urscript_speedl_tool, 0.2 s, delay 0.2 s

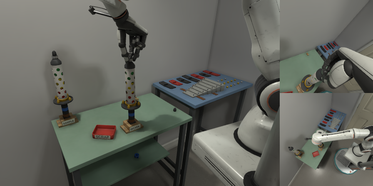R -48 211 850, 0 100 2, 55 -2 83, 18, tips 20 46 176, 34 86 178, 8 84 177, -14 61 79, -31 60 72. Base. Camera 1330, 0 42 91, 100 0 0

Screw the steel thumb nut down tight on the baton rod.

speedl(in_tool([0.000, 0.000, 0.000, -0.02, -0.01, 1.26]), a=5)
rq_move(220)
set_thumb([-0.010, -0.055, 0.015])
set_index([0.007, 0.035, 0.010])
set_middle([0.000, 0.026, 0.010])
set_ring([0.000, 0.000, 0.000])
set_little([0.000, 0.000, 0.000])
set_base([0.000, 0.000, 0.00])
